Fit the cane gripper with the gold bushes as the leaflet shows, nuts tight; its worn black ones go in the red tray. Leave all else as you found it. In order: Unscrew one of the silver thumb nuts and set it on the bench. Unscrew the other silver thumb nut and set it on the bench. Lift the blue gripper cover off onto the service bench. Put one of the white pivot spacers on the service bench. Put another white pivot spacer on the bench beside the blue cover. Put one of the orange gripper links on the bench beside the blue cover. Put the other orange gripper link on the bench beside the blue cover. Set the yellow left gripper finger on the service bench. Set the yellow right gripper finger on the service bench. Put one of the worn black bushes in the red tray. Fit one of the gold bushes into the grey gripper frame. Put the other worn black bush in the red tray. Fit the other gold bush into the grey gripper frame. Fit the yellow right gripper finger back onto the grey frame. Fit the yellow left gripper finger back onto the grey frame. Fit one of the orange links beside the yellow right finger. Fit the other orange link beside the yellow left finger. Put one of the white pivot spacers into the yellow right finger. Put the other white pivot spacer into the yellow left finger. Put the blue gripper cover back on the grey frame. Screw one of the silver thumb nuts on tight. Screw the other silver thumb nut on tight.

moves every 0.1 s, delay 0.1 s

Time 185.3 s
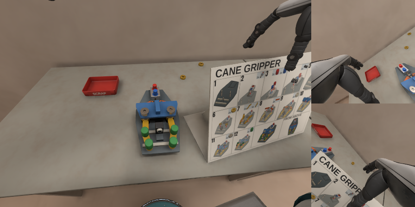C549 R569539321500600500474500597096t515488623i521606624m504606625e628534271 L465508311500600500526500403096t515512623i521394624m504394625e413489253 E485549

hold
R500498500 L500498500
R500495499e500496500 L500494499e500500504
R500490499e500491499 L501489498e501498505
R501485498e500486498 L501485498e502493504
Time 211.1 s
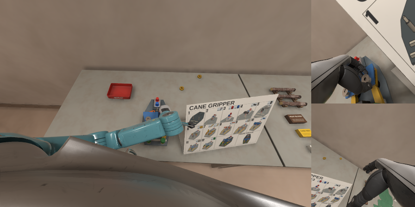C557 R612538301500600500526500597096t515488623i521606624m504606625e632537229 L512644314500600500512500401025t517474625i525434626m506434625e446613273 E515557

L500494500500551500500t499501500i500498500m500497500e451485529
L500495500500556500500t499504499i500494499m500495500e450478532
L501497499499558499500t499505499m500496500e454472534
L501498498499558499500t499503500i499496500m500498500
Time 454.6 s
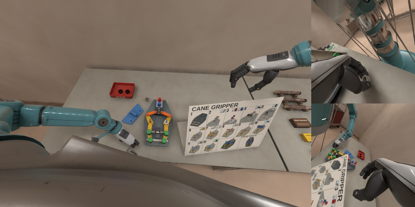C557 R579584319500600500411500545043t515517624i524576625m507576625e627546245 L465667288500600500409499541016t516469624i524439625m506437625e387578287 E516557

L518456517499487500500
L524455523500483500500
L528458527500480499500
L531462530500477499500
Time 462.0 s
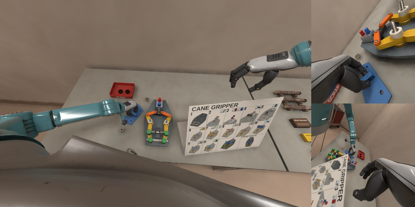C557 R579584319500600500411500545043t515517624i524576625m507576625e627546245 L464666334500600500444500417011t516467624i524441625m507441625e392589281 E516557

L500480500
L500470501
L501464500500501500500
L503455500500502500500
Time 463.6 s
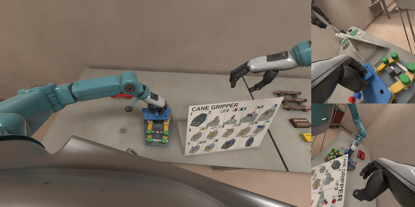C557 R579584319500600500411500545043t515517624i524576625m507576625e627546245 L502634319500600500400500504011t516466624i524441625m506441625e408583303 E516557

L503508499500502500500
L501505499
hold
hold
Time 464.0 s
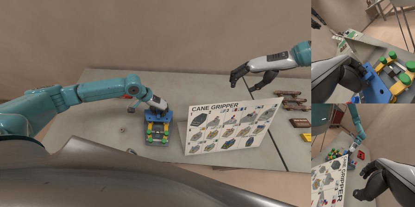C557 R579584319500600500411500545043t515517624i524576625m507576625e627546245 L504637318500600500400500507011t516466624i524441625m506441625e411584304 E516557

hold
L500502501500501500500
L500504502500502500500
L501506501
L501506500
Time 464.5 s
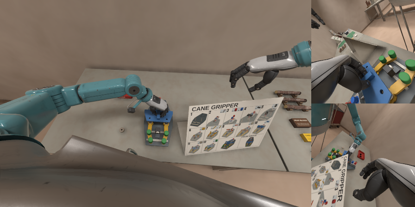C557 R579584319500600500411500545043t515517624i524576625m507576625e627546245 L504639319500600500400500509011t516466624i524441625m506441625e411585304 E516557

L500510500
L499513501
L500511500
L500507500
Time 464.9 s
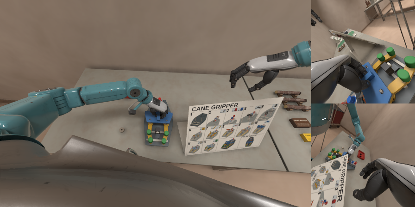C557 R579584319500600500411500545043t515517624i524576625m507576625e627546245 L504644319500600500400500509011t516466624i524441625m506441625e412586303 E516557

L500504500
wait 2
Lt500486495i499508498m500507497
Lt500495499i500503499m500502499
L500500500500499500500t500501500i500499500m500499500
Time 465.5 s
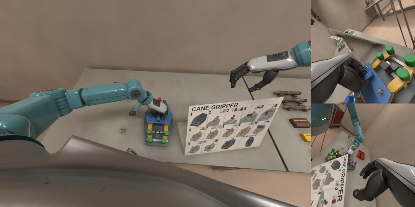C557 R579584319500600500411500545043t515517624i524576625m507576625e627546245 L504645319500600500400500509011t516467624i524441625m506441625e413587302 E516557

L500498500t500501500m500499500e499497503
L499491500t500501500i500498500m500498500
L497482499500501500500t500502500i500498500m500498500
L489479498500503500500t500505500i500494500m500493500
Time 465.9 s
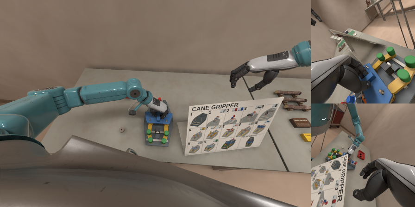C557 R579584318500600500411500545043t515517624i524576625m507576625e627546245 L504642319500600500400500508015t515469624i524438625m507439626e412586303 E516557

L478482495500505500500t500507500i500493500m500492500
L463493492500507500500t500505500m500494500
L452504490500508500500
L447515489499509500500
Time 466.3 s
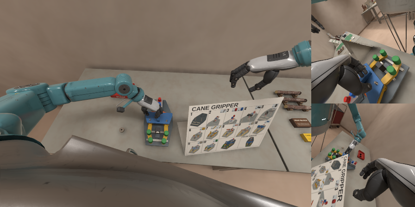C557 R579584318500600500411500545043t515517624i524576625m507576625e627546245 L492637316500600500401500516029t515475624i524432625m507431625e403580302 E516557

L446522489499510500500
L447527489500510501500
L448529490500509501500
L452529491500508500500
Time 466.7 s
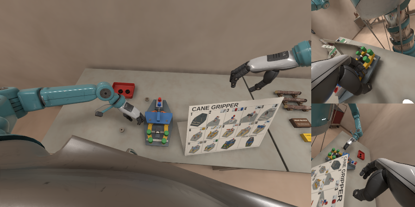C557 R579584318500600500411500545043t515517624i524576625m507576625e627546245 L472645312500600500404500528029t515475624i524431625m507431626e389574293 E516557

L456527491500508500500
L467521493500506500500
L477514495500504501500
L486508497500503501500
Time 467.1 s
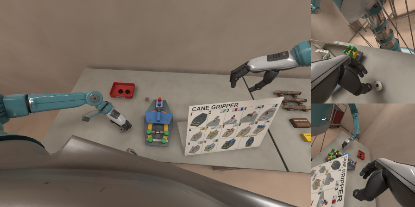C557 R579584318500600500411500545043t515517624i524576625m507576625e627546245 L453656308501600500408501539029t515475624i524431625m507431626e383571286 E516557

L491505499
L496503500500501500500
hold
hold
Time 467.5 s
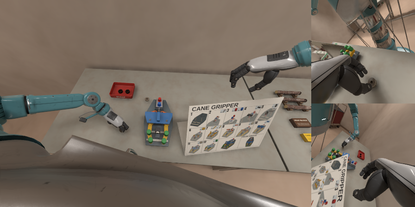C557 R579584318500600500411500545043t515517624i524576625m507576625e627546245 L450658308500600500409500541029t515475624i524431625m507431626e382571285 E516557

hold
L500507500t500505500i500495500m500495500
L499515500
L499518500
L500516500t500502500i500498500
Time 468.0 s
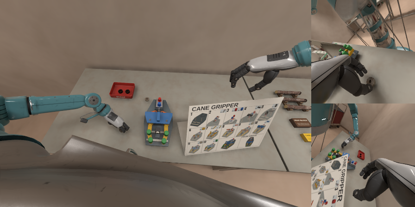C557 R579584318500600500411500545043t515517624i524576625m507576625e627546245 L450660308500600500409500541034t515478624i524429625m507428626e383573286 E516557

L500512500
L500508500
hold
L500501500
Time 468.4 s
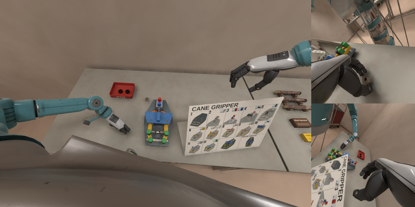C557 R579584318500600500411500545043t515517624i524576625m507576625e627546245 L449667308500600500409500541040t515480624i524426625m507426626e385576286 E516557

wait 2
Lt500494500i500505500m500506500
hold
Li500505500m500506500
Lt500496500i500506500m500506500
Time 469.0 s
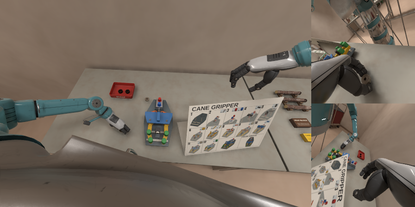C557 R579584318500600500411500545043t515517624i524576625m507576625e627546245 L450667308500600500409500541032t515476624i524429626m507430626e385576285 E516557

Lt500496500i500505500m500506500
Lt500501500i500506500m500501500
Lt500499500i500501500m500502499
Lt500491498i499503499m500505498
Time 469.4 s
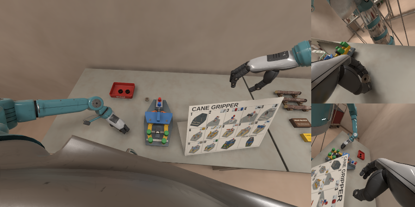C557 R579584318500600500411500545043t515517624i524576625m507576625e627546245 L450667308500600500409500541025t515475625i524435626m507434626e385576286 E516557

Lt501483496i499506498m499508497
Li499506498
L500495500i499507498m500508497
L500486500
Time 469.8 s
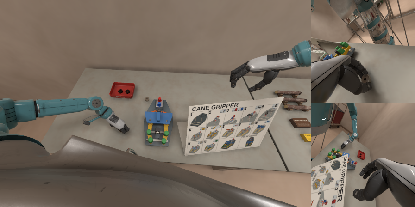C557 R579584318500600500411500545043t515517624i524576625m507576625e627546245 L449667308500600500409500541023t515473624i524435625m506435626e385576285 E516557

L505476501500496500500
L513470502500488500500
L521470504500480500500t501483495i499508498m499509497e493483501
L529474505500473500500t501481495
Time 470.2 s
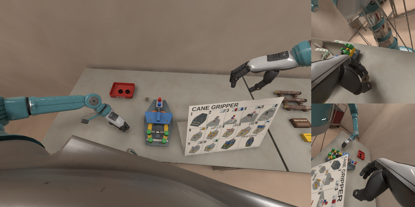C557 R579584318500600500411500545043t515517624i524576625m507576625e627546245 L452658308500600500406500534023t515473624i524436625m507435625e382571285 E516557

L534476505500469500500t502480494i498509497m499511496
L536477504499468500500e502511495
L535477504499467499500i498510497e505524488
L531477503500462500500t501480494m500510496e509536480
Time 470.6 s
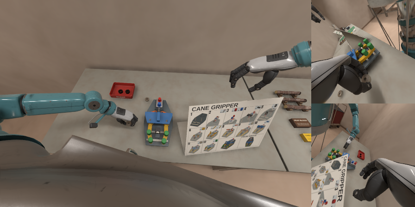C557 R579584319500600500411500545043t515517624i524576625m507576625e627547245 L465648310499600500400499493022t516473624i524436625m506435626e382571285 E516557

L527476505501456500500e515542479
L525476506501453500500e527548481
L525478506501451500500e542554484
L525484506501450500500e559558485
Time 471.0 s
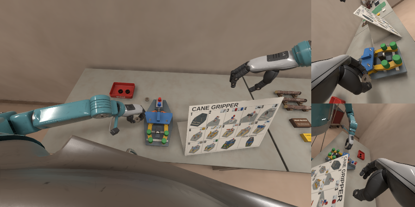C557 R579584319500600500411500545043t515517624i524576625m507576625e627546245 L477638312500600499421499438022t516473624i524436625m507435626e388587277 E516557

L525491505500449500500e572555486
L524497503500453501500e576544488
L522501502500459501500e569530491
L515508501500472501500
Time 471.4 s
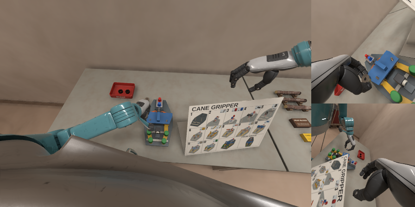C557 R579584319500600500411500545043t515517624i524576625m507576625e627546245 L488634314501600500482500402022t516473624i524436625m507435626e415609272 E516557

L509514500500484501500
L504514499500493501500
L501510499
L500505500
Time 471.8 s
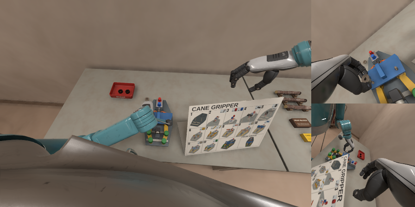C557 R579584319500600500411500545043t515517624i524576625m507576625e627546245 L492638315500600500511500401022t516473624i524436625m507435626e428613268 E516557

L500502500
hold
hold
L500503500
L501506500
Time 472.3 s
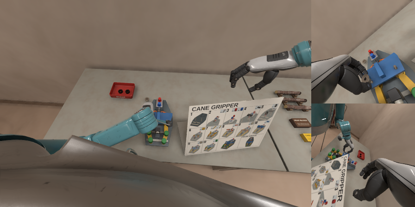C557 R579584319500600500411500545043t515517624i524576625m507576625e627546245 L492639315500600500511500401022t516473624i524436625m507435626e428614268 E516557

L500508500
L500508500
L500507500
L500506500
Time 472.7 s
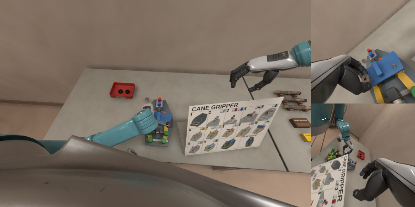C557 R579584319500600500411500545043t515517624i524576625m507576625e627546245 L492642315500600500510500401022t516473624i524436625m507435626e428614267 E516557

hold
L500501500
hold
L500501500
hold
L500501500500507500500
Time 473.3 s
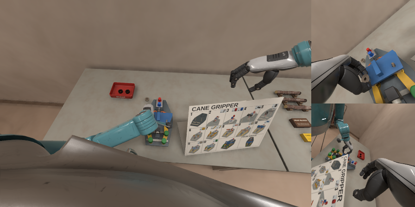C557 R579584319500600500411500545043t515517624i524576625m507576625e627546245 L492643315500600500511500401022t516473624i524436625m507436625e427614267 E516557

L500501500500520500500
L500501500500535500500e462484518
L500501500500548500500t500480493i499509497
L500501500499555500500
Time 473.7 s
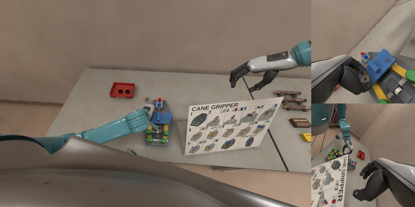C557 R579584319500600500411500545043t515517624i524576625m507576625e627546245 L492643315500600500484500401022t516473624i524436625m507436625e419611270 E516557

L500501499499558500500
L500501499499558499500
L499501499499556499500
L499501499499553499500
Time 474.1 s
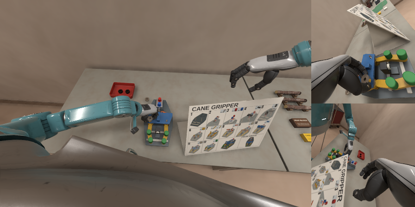C557 R579584318500600500411500545043t515517624i524576625m507576625e627546245 L492644315499600500412499453022t515473624i524436625m507436625e402595284 E516557

L499501499499552500500
L499501500499552500500e514477533
L499501500499554500500
L499502499499557500500
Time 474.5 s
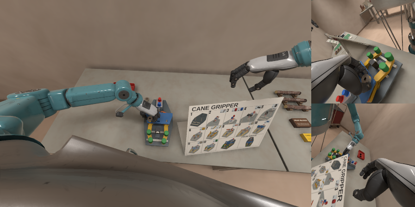C557 R579584319500600500411500545043t515517624i524576625m507576625e627546245 L492644315500600500401499517022t515473624i524436625m506436625e402583299 E516557

L499502499500559500500
L499501499500559501500
L499501500500559501500
L499501500500559501500e552491521
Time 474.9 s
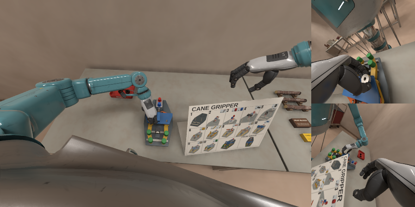C557 R579584319500600500411500545043t515517624i524576625m507576625e627547245 L492644315501600500455500589022t515472624i524436625m506435625e418582309 E516557

L499501500500559501500
L499501500501558501500
L500501500501557501500e540490507
L500501500501554501500e535482509
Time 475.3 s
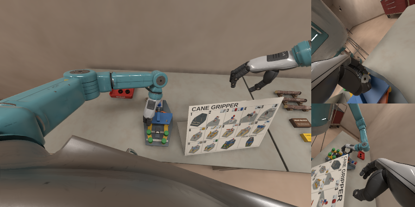C557 R579584318500600500411500545043t515517624i524576625m507576625e627546245 L492644315501600500538500593022t515473624i524436625m506436625e438578316 E516557

L500501500500545500500e527478509
L499501500500533500500e519481507
L499500500500518500500
hold
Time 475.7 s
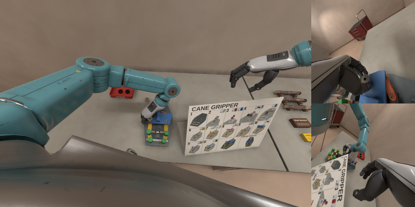C557 R579584319500600500411500545043t515517624i524576625m507576625e627546245 L492644315500600500583500556022t515473624i524436625m507436625e450571319 E516557

L499501500500501500500
hold
hold
L500501500500498500500t501490498i499504499m500505499
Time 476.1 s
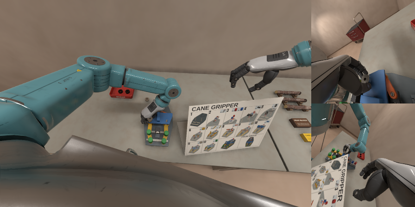C557 R579584319500600500411500545043t515517624i524576625m507576625e627546245 L492644315500600500585500553022t515473624i524436625m507436625e451570319 E516557

L500500500500494500500t500499500i500500501m500500501
L500499500500483500500t500501500i500499500m500499500
L500498500500471500500t500501500i500498500m500499500
L500495500500457500500t501501499i500498499m500498499
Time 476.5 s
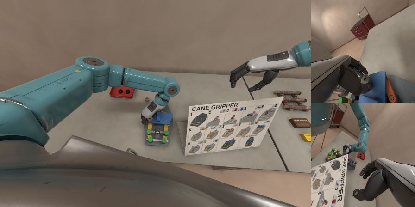C557 R579584319500600500411500545043t515517624i524576625m507576625e627546245 L492643315500600500575500566026t514475624i524435625m507434626e450570319 E516557

L500493500500447500500t501502500i500497500m500498500e467503500
L500495500499443500500t501504500i500495500m500495499e459502498
L500498500499442500500t500502501e454504494
L500499500499441499500m500497500
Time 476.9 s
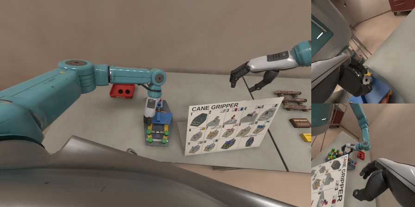C557 R579584318500600500411500545043t515517624i524576625m507576625e627546245 L492641315499600500519500598031t515477624i524432625m507431626e437572319 E516557

L500500500500440499500i500498500
L500500500500440499500e447500482
L500500500500441499500
L500499500499445499500
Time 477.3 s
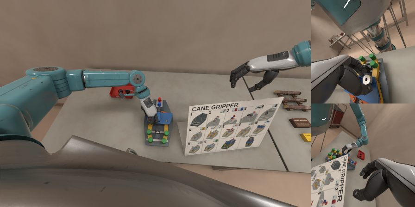C557 R579584319500600500411500545043t515517624i524576625m507576625e627546245 L492642315500600500438500578035t515478625i524428625m507428625e416573313 E516557

L500499499499449498500
L501499499500451498500e470515471
L501499498500451498500e477534460
L500500499501450499500e487541456
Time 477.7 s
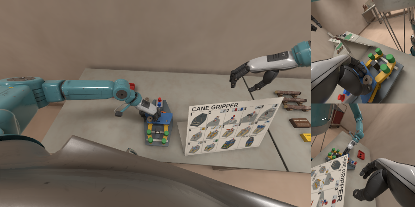C557 R579584318500600500411500545043t515517624i524576625m507576625e627546245 L492642314501600499400501505035t515478625i524428625m507428625e401575304 E516557

L500500500501448500500
L501499501502447500500
L501499501502444500500
L501500501502441500500
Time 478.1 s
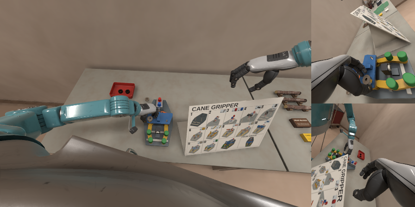C557 R579584319500600500411500545043t515517624i524576625m507576625e627546245 L492642314501600500424501435035t515478625i524428625m507428625e399591288 E516557

L501502501502441500500
L500505500502444500500
L500505500501454501500
L500504499501466501500e540515486
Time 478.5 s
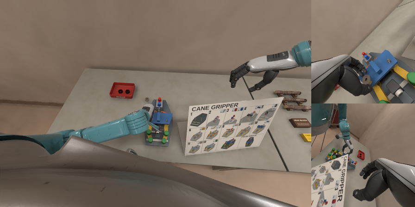C557 R579584319500600500411500545043t515517624i524576625m507576625e627546245 L492643315501600502487503401035t515478625i524428625m507428625e417609273 E516557

L501502499501481501500
L501501499501493501500
L500500500
hold
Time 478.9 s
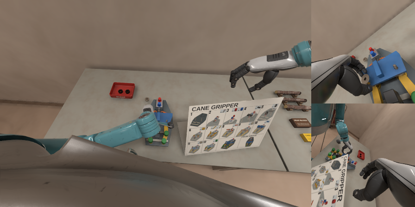C557 R579584319500600500411500545043t515517624i524576625m507576625e627546245 L492644315500600504519504402035t515478625i524428625m507428625e428613269 E516557

hold
Lt500493500i500504501m500505500
hold
Lt500494500i499505500m500506500
Lt500499500i499507500m500506500
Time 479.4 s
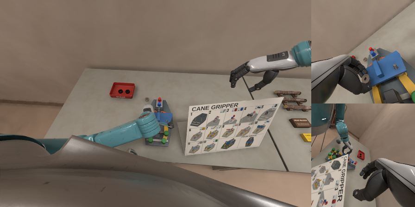C557 R579584319500600500411500545043t515517624i524576625m507576625e627546245 L492644315499600504519504402027t515474625i524431626m507433626e428613269 E516557

Lt500500499i500507499m500506499
Lt500497499i500502499m500501499
Lt501488497i500503498m500503498
Lt502480495i499506498m499506497
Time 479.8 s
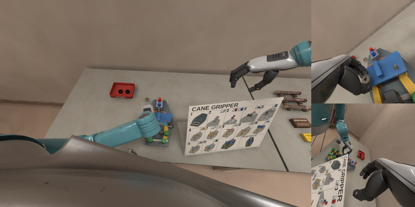C557 R579584319500600500411500545043t515517624i524576625m507576625e627546245 L492644315499600504519504402025t515475625i524436626m507436626e428613269 E516557

Lt502476493i498509497m499509496
Lt502478494
L500500501500507500500m500510497
L500500501500520500500
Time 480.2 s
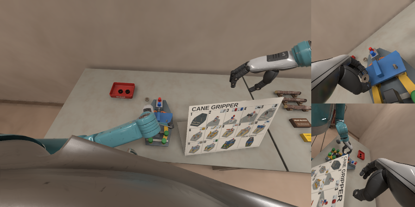C557 R579584319500600500411500545043t515517624i524576625m507576625e627546245 L492644315499600504518504402022t514472625i524435625m506435625e428613269 E516557

L500500501500536500500
L500500501500549500500e447472524
L500500500500556500500
L500500500499559499500
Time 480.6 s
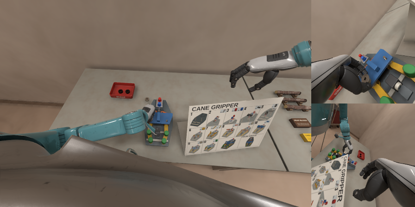C557 R579584319500600500411500545043t515517624i524576625m507576625e627547245 L492644315500600504462503407022t515473625i523435625m507436625e413607275 E516557

L500500500499559499500
L500500499499556499500
L500500499499552499500
L500500499499548499500
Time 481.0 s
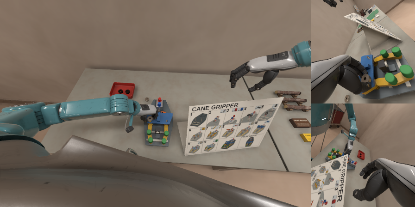C557 R579584319500600500411500545043t515517624i524576625m507576625e627546245 L492644315502600502406503465022t515472625i523435625m506435626e398589289 E516557

L499500500499545499500e511473533
L499500500499545500500
L500500500499547500500
L500500499499550500500
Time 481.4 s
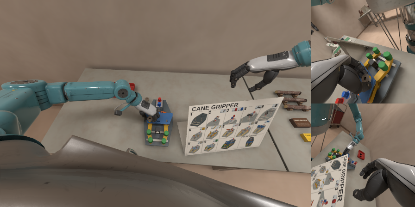C557 R579584318500600500411500545043t515517624i524576625m507576625e627546245 L492644315503600499405503530022t516472625i523434625m506435626e402577303 E516557

L500501499500555500500
L500500499500558500500
L500500499500560500500
L500500499500560500500e556493517
